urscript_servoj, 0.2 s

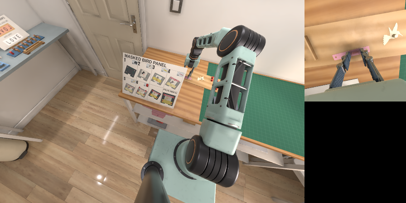R joints 2 62 19 67 -21 55 19, 651 93 851, -1 0 -100, 1 -100 0, 38. Torso joints 397. Base. Head 20 62. Camera -20 157 1515, 44 16 -88, 34 -94 0
servoj([0.0262, 1.0904, 0.3284, 1.1607, -0.3619, 0.9540, 0.3354])
rq_move(184)
set_torso([0.397])
set_base([0.000, 0.000, 0.0000])
set_head([0.3487, 1.0816])

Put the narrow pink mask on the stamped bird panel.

servoj([0.0346, 1.0862, 0.3341, 1.1709, -0.3578, 0.9419, 0.3303])
rq_move(223)
